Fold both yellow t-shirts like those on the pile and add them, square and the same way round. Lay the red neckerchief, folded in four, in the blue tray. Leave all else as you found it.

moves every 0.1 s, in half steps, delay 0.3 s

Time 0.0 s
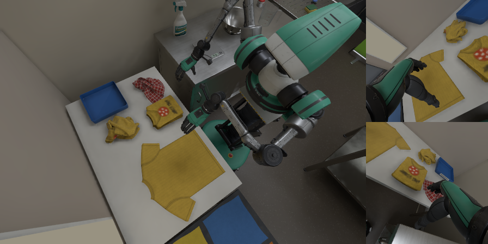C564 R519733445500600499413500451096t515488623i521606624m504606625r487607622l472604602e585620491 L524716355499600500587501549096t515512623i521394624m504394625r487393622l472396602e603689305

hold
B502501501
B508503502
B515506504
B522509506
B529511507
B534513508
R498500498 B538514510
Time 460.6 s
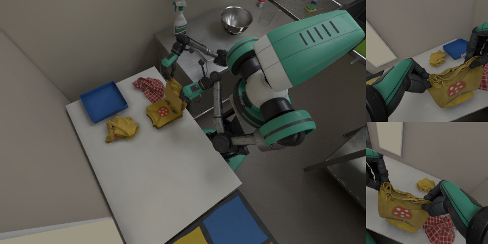C564 R492713426504591460417480448000t515536625i522551626m504552626r487547622l472549610e577719475 L511712396465592517581521554000t515464626i523449626m504452625r488453622l472451609e565717329

hold
hold
hold
hold
hold
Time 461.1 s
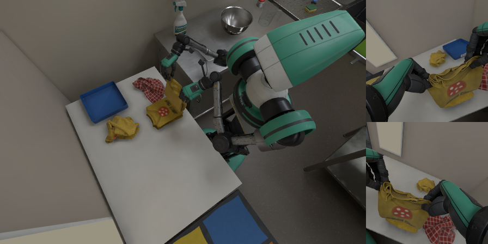C564 R492713426504591460417480448000t515536625i522551626m504552626r487547622l472549610e577719475 L511712396465592517581521554000t515464626i523449626m504452625r488453622l472451609e565717329

hold
hold
hold
hold
hold
hold
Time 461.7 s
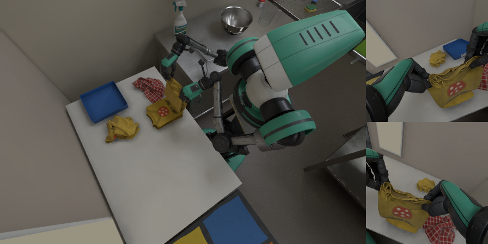C564 R492713426504591460417480448000t515536625i522551626m504552626r487547622l472549610e577719475 L511712396465592517581521554000t515464626i523449626m504452625r488453622l472451609e565717329

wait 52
R504506504 L506506504
R510512508 L510512508
R514520510 L514520510e502502496
R512524510 L514524508e498498490
R508528506 L512526506e496498486
R504528504 L506526502e496500486
R502528500502498498500 L502526500502500498500e498500486
R498526498504498496500 L498526496504500496500e497498484
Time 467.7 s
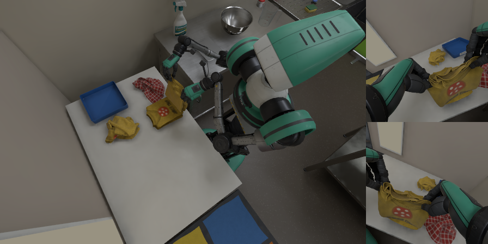C564 R495718428504591460417480448000t515536625i522551626m504552626r487547622l472549610e582721474 L513717398465592517581521554000t515464626i523449626m504452625r488453622l472451609e565717328

R490524494506500492500 L490524492504500492500e491494478
R482522491506500490500 L484522487506500490500e487490474
R477516485508500488500 L477516485508500488500e489490474
R475510485510500488500 L475512483510500486500e491492476
R473508485510500488500 L475508483510500486500e489488476
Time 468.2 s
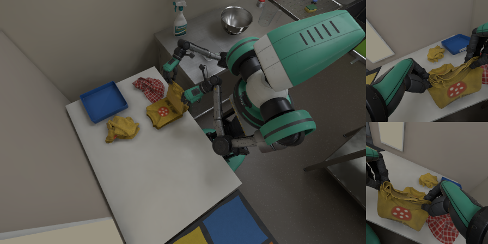C564 R494726427508592462417485447000t515536625i522551626m504552626r487547622l472549610e581721474 L513723398468593520582516555000t515464626i523449626m504452625r488453622l472451609e563716323

R473508485510502488500 L473506481508500488500e485482472
R473506485510502488500 L473506483508500486500e483478471
R473508485510500488500 L473508481510500486500e483478471
R473508485508500488500 L475508481510500486500e485480470
R473510485508502488500 L475510481508500486500e493488478
